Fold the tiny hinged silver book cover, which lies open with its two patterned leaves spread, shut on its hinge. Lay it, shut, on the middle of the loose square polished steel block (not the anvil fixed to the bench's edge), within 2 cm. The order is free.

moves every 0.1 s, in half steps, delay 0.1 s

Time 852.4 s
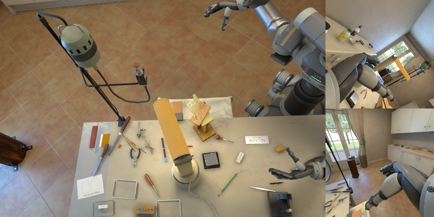C564 R528710448442570458432487572080t513490603i518589604m503590605r489590602l476588586e576729513 L579746306426488566567491573080t513510603i518411604m503411605r489410602l476412586e665811327

hold
Rm500499500
Ri498500500m500484499r500491501l500498501
Ri496500500m500463488r500464495l502480506
Ri496500500m501452468r502446473l505455497
Ri497500500m502463463r502455456l506448474
Rm502483472l504466460
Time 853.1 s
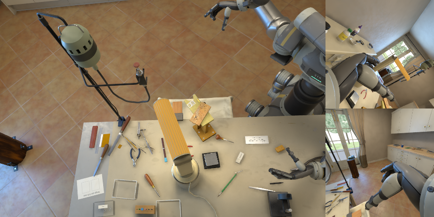C564 R528710448442570458432487572065t513490603i514589604m504545585r490544589l479555590e576729513 L579746306426488566567491573080t513510603i518411604m503411605r489410602l476412586e665811327

Rr501496480
Rm500499494l500499487
Rm500500496r500501495l500501495
R489504495509492504500t500503501i500497501e517496506 L500500500
R470512488524480511500t500507501i500493501e537496515
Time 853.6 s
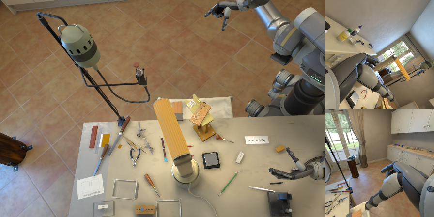C564 R528710448442570458431487571060t513489603i513589604m505536563r492533557l482533551e576729513 L579746306426488566567491573080t513510603i518411604m503411605r489410602l476412586e665811327

R459518483533470515500t500510501i500490501e538502513
R454520481538464518500t500511500i500490500
R450522479540462519500t500511500i500490500
R448522478539462521500t500511500i500490500
R452522480539464521500t500511500i500489500
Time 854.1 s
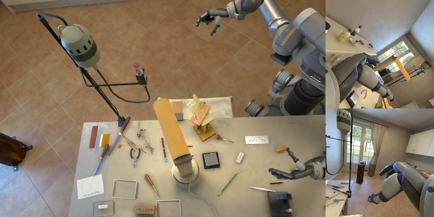C564 R516715443443574464419457540039t513504604i513574605m505537563r492534555l482533550e583730516 L579746306426488566567491573080t513510603i518411604m503411605r489410602l476412586e665811327

R455522479539464521500t500511500i500489500
R458526476540462519500t500510500i500489500
R464528474538462518500t500508500i500495500
R470530475538464518500t500501500i500496500
R473532474539464521500t500503500
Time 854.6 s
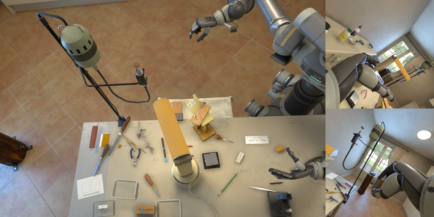C564 R505722437441576472423437492017t513518605i513560605m505537563r492534555l482533550e585731517 L579746306426488566567491573080t513510603i518411604m503411605r489410602l476412586e665811327

R478536472539464521500t500503499i500495499
R483538470540464519500t501514496i501486496m500500498r500500498l500500498
R488540468540464519500t500501500i499500500m499500500r500500501l500499500
R491544467538462518500t500506499i500495499m500500499r500500499l501500500
R496548465538462518500t499494502i499508502m500500501r500500501e486480493
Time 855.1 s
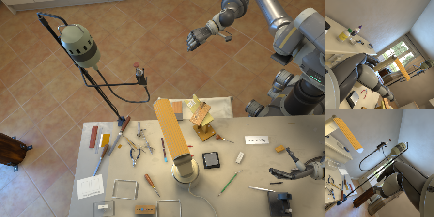C564 R500732429436574479445436446007t513525603i513553604m505536562r492534555l482533549e585728516 L579746306426488566567491573080t513510603i518411604m503411605r489410602l476412586e665811327

R499550464538462518500l500500501e482474491
R499558460538460513500e475460484
R496566456536458508500e465444475
R495562458528462502500e463440470
R498548471515474496500e469442468
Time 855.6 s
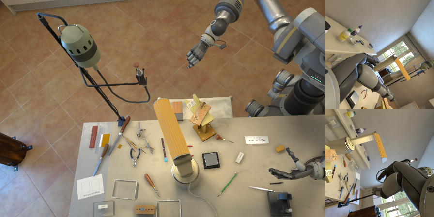C564 R499747419435573480478456413014t512521604i513558605m505537562r492534555l482533550e578718512 L579746306426488566567491573080t513510603i518411604m503411605r489410602l476412586e665811327

R499538478508482493500e473436463
R498536481507484490500e474420452
R497538479507484490500
R493540477502484486500e459402412
R493548472499484478500e449422405
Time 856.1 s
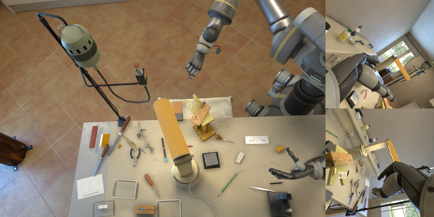C564 R499758412444579475491464407014t512521605i513558605m505537562r492534555l482533550e571700501 L579746306426488566567491573080t513510603i518411604m503411605r489410602l476412586e665811327

R494554471498486472500e443458418
R494560471497486468500e437490433
R491568467496484463500e426506428
R492572465495482460500e422520421
R492564470495486464500
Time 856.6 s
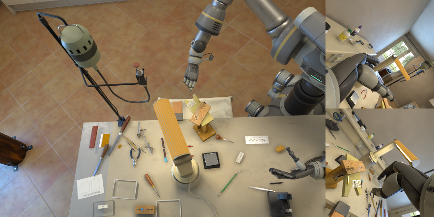C564 R498774404473590466494464407014t512521605i513558605m505537562r492534555l482533550e555689479 L579746306426488566567491573080t513510603i518411604m503411605r489410602l476412586e665811327

R494542480497490474500
R499518493
hold
R500502500
hold
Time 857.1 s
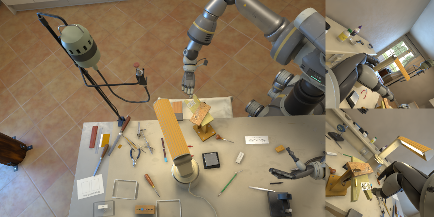C564 R498781400489592463494463407014t512521605i513558605m505537562r492534555l482533550e545694469 L579746306426488566567491573080t513510603i518411604m503411605r489410602l476412586e665811327

hold
R499500497499500502500
R495500491496502503500
R492500483493504506500
R489498477491506509500
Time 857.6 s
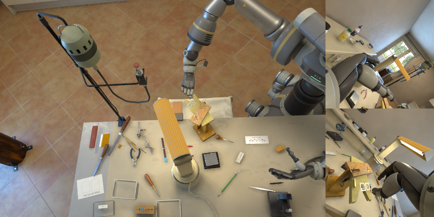C564 R497781398487592462494461408014t512521605i513558605m505537562r492534555l482533550e544695470 L579746306426488566567491573080t513510603i518411604m503411605r489410602l476412586e665811327

R485496471490508513500
R483494466489508515500
R481490465486512516500
R479484466486514516500
R477478469489516515500
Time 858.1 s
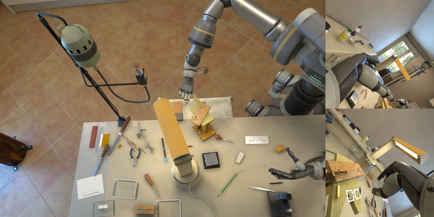C564 R492779390473585454491451413014t512521605i513558605m505537562r492534555l482533550e543707479 L579746306426488566567491573080t513510603i518411604m503411605r489410602l476412586e665811327

R477474474490516513500
R478472481490516511500
R481470489493516510500
R486468496495514506500e513606528
R491468505496510503500e516610523
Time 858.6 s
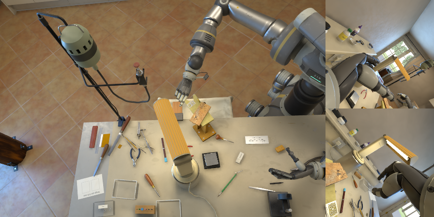C564 R486772385458578453485443419014t512521605i513558605m505537562r492534555l482533550e544730490 L579746306426488566567491573080t513510603i518411604m503411605r489410602l476412586e665811327

R495478515498506499500e519612511
R494504531508504493500e522602506
R497526534516500485500e517584497
R507540532520492481500e513568491
R519542526519484478500e510560487
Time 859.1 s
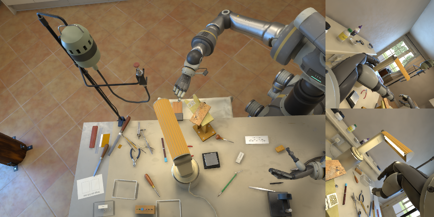C564 R485772391462583459478449417014t512521605i513558605m505537562r492534555l482533550e548757492 L579746306426488566567491573080t513510603i518411604m503411605r489410602l476412586e665811327

R527536522516480481500e509552485
R532530517512478484500e508546484
R532522511509476486500e507538486
R530518507505476489500e504532486
R524510505502480492500e503524488
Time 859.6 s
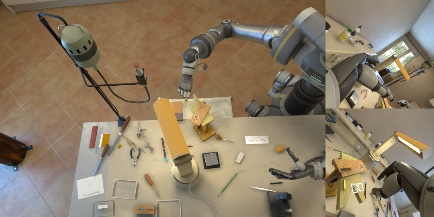C564 R493780396483592464489462408014t512521605i513558605m505537562r492534555l482533550e551771488 L579746306426488566567491573080t513510603i518411604m503411605r489410602l476412586e665811327

R518508504501486494500e502518490
R512504503500492496500e503510495
hold
hold
R500500500
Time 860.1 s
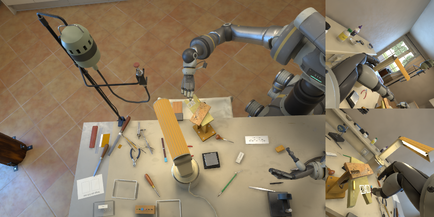C564 R497782396490592463496462407014t512521605i513558605m505537562r492534555l482533550e552775486 L579746306426488566567491573080t513510603i518411604m503411605r489410602l476412586e665811327

hold
R500500500
R500512500500498500500
R500528500
R500538500
R499540497
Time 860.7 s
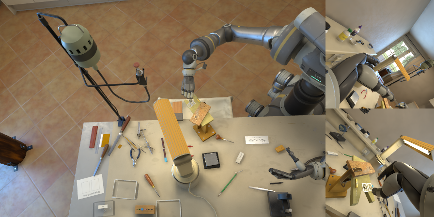C564 R497786396490592463497462407014t512521605i513558605m505537562r492534555l482533550e552776486 L579746306426488566567491573080t513510603i518411604m503411605r489410602l476412586e665811327

R499538497
R500532500502500501500
R502524501
R500518500
hold
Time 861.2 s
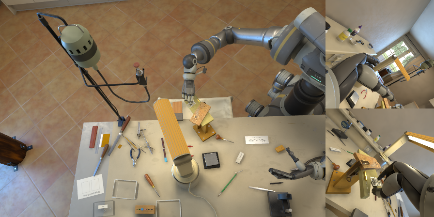C564 R497794396490593463497463407014t512521605i513558605m505537562r492534555l482533550e555780485 L579746306426488566567491573080t513510603i518411604m503411605r489410602l476412586e665811327

hold
R503502499500514500500t500501500
R504500495500526500500t500503500i500496500
R505498494507528499500t501506499m500500499l501500499
R504498491518524500500t501507499i501494499m500500497r500500498l501500498
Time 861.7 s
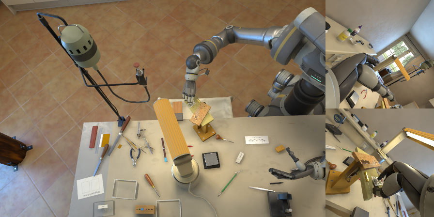C564 R498794396486593465486463408012t512522605i513558605m505536562r492534555l482533550e556781487 L579746306426488566567491573080t513510603i518411604m503411605r489410602l476412586e665811327

R502498490527518499500t501508498i501493498
R502498492529512498500m500500497r500500497l501500498
R499498493534506498500m500500497l500500498
R501498494536504499500r500500498
R501500494535504501500m500500497r500500498l500500498
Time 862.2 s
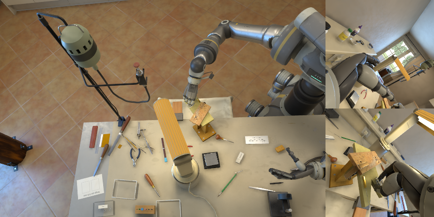C564 R498793394483598492474488404001t514531603i513552604m505537558r492533552l482533547e549770487 L579746306426488566567491573080t513510603i518411604m503411605r489410602l476412586e665811327

R502500492534502503500t499499501i500500501r500500498
R502500492533500505500t499500500i500499500m500500498r500501498l500501498
R502500492533500505500t500502500i500498500m500501498
R501502494532498506500t499495501i499503501m500500504r500500503l500500503
R501500494527498508500t500493502i499506502l500499503
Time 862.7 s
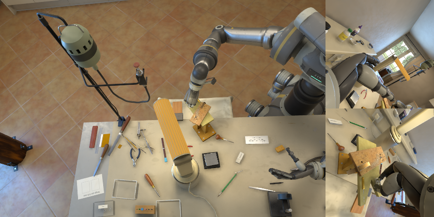C564 R498792393480595522472516405000t513531603i513550603m505537555r492534550l482534545e541767477 L579746306426488566567491573080t513510603i518411604m503411605r489410602l476412586e665811327

R501498498510504511500i499508503
R502498501491508514500t500496501i499508503r500500502l500500501
R503496504484510515500i499508502m500500502r500500502l500500501
R504496502482512516500
R502494501481512517500m500500502l500500501
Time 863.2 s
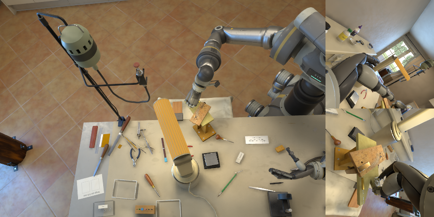C564 R498791393470592524465513407011t513524605i512558607m506536560r492533554l482533549e540767476 L579746306426488566567491573080t513510603i518411604m503411605r489410602l476412586e665811327

R503494504483510517500i500498499m500500502l501500501
R504496502489506510500i500496499
hold
hold
hold
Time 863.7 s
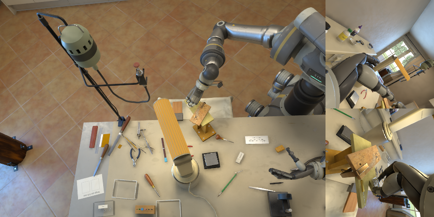C564 R499790393463591517458500409010t512523605i512556606m506536562r492533555l482533550e543765482 L579746306426488566567491573080t513510603i518411604m503411605r489410602l476412586e665811327

R499500497t500501500i500498500
R498500495500502500500t500502500i500497500
R497500496t500506500i501494500
Ri501493500
Rt500506500i501493500
Rt500506500i501493500
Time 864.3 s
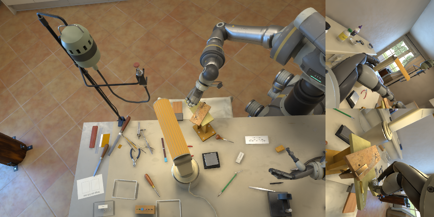C564 R498790393463591517458500409003t513528605i513551606m506536562r492533555l482533550e543766481 L579746306426488566567491573080t513510603i518411604m503411605r489410602l476412586e665811327

Rt500505500i501493499
Rt500506500
Rt500504498i500495498
Rt501509497i501491497m500500498r500501498l500500499
Rm500500497r500500497l500500498
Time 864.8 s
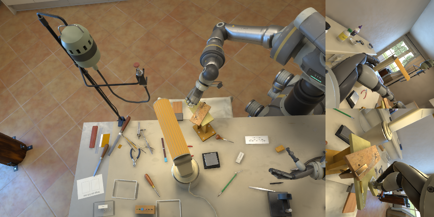C564 R498790393463591517458500409000t512533605i514544606m506536562r492533555l482533550e543766481 L579746306426488566567491573080t513510603i518411604m503411605r489410602l476412586e665811327

hold
R500498500m500500497r500500498l500500498
R500482500497498501500m500500497r500500498l500500498
R501462498492496503500r500500498
R507452486483494508500m500500497r500500498l501501498
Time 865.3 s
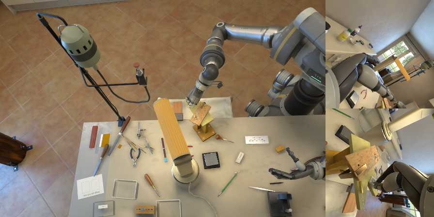C564 R498789393463591516458499409000t512533605i514542605m506537558r492534552l482533547e543765481 L579746306426488566567491573080t513510603i518411604m503411605r489410602l476412586e665811327

R514454469475490510500
R521466450471488511500
R526480435468488512500i501493498m500501498r500501499l500501499
R530488426465488512500
R532492422467488513500
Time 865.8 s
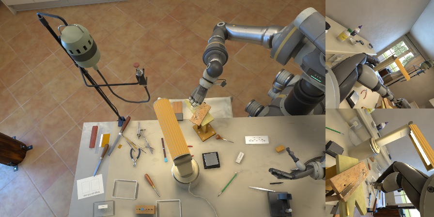C564 R502779382455589493467476409000t512533605i514542605m506537555r492534550l483534545e543768481 L579746306426488566567491573080t513510603i518411604m503411605r489410602l476412586e665811327

R535500412473488511500
R535510402481492507500i501494498r499501499
R535526397497496501500
R534536399511502494500
R533544407525506490500
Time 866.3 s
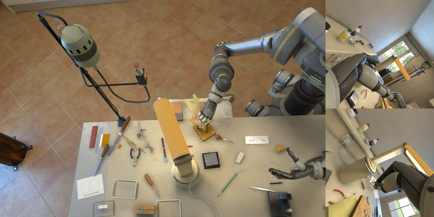C564 R511780358450582472477457413000t512533605i514542605m506538554r491535549l482535544e544786462 L579746306426488566567491573080t513510603i518411604m503411605r489410602l476412586e665811327

R529550414533508487500
R524554425535508486500
R521554437534508485500
R517552450534510485500
R513554462535510486500
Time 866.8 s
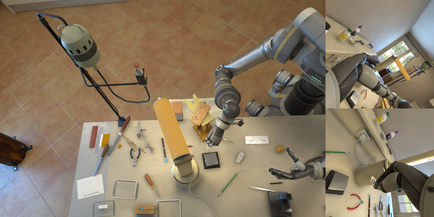C564 R518794337459591500467485407000t512533605i514542605m506538554r491535549l482535544e543791430 L579746306426488566567491573080t513510603i518411604m503411605r489410602l476412586e665811327

R508556473535508486500
R502556481534508485500
R500556487534510485500
R500556491534510485500
R498556495535510488500
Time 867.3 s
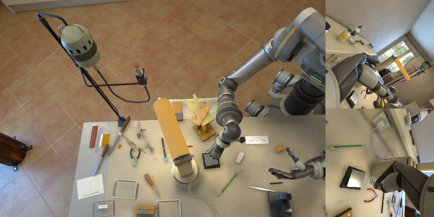C564 R521809331473591532459520411000t512533605i514542605m506538554r491535549l482535544e546789412 L579746306426488566567491573080t513510603i518411604m503411605r489410602l476412586e665811327

R499558497535508488500
R497554496531508486500
R497546496526508488500t502509497i501495498
R499526497516504494500
hold
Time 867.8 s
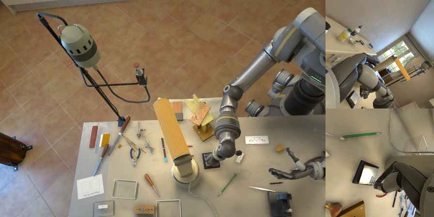C564 R520822331488580559457550425000t512533605i514542605m506538554r491535549l482535544e550785399 L579746306426488566567491573080t513510603i518411604m503411605r489410602l476412586e665811327

R500500500500500500500
hold
R500504500
R500520496504500495500
R498536490510500494500
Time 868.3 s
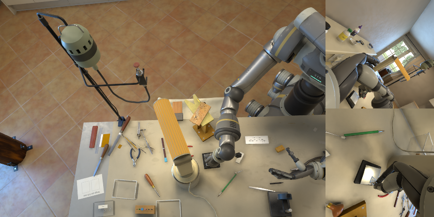C564 R521824331488578561457552426000t513533605i514541605m506538554r491535549l482535544e551785397 L579746306426488566567491573080t513510603i518411604m503411605r489410602l476412586e665811327

R498536490509500495500
R498528495
R498520499501500498500
R500516500t502507498i500497499
Rt501502499i500499500
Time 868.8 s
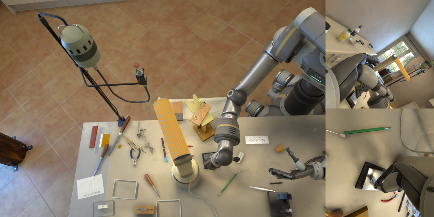C564 R520831329491575566459557429000t513533605i514541605m506538554r491535549l482535544e554784392 L579746306426488566567491573080t513510603i518411604m503411605r489410602l476412586e665811327

Rt500499500i500501500
R500500500
Rt500499500i500501500
Ri500502501
R500500500t500498499i499505501
